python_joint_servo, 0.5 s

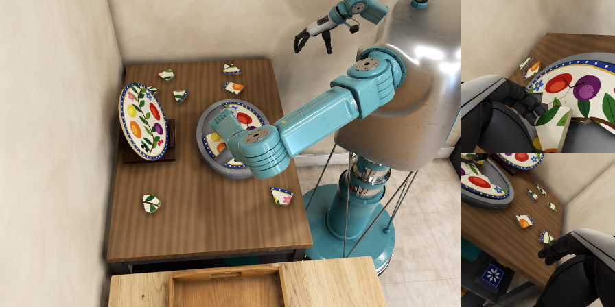R joints 15 38 -24 141 34 -87 19, 365 -165 154, 0 0 -100, 85 52 0, 96, tips 15 -12 123, 21 106 124, 4 106 125. L joints 70 70 -100 104 103 -18 -45, 432 273 63, 11 -8 -99, -53 84 -13, 50, tips 15 -12 124, 24 -78 125, 6 -76 126. Torso joints 334. Base. Camera -90 1035 1107, 35 -52 -78, -82 -57 2
right.servo_j([0.260, 0.669, -0.415, 2.457, 0.600, -1.523, 0.326])
right.gripper.move(0.096)
right.move_thumb(0.015, -0.012, 0.123)
right.move_index(0.021, 0.106, 0.124)
right.move_middle(0.004, 0.106, 0.125)
left.servo_j([1.226, 1.228, -1.750, 1.824, 1.804, -0.322, -0.788])
left.gripper.move(0.050)
left.move_thumb(0.015, -0.012, 0.124)
left.move_index(0.024, -0.078, 0.125)
left.move_middle(0.006, -0.076, 0.126)
torso.move(0.334)
base.move(0.000, 0.000, 0.000)

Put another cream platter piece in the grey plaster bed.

left.servo_j([1.196, 1.241, -1.724, 1.809, 1.875, -0.333, -0.881])
left.gripper.move(0.035)
left.move_thumb(0.015, -0.023, 0.123)
left.move_index(0.023, -0.072, 0.124)
left.move_middle(0.006, -0.070, 0.124)
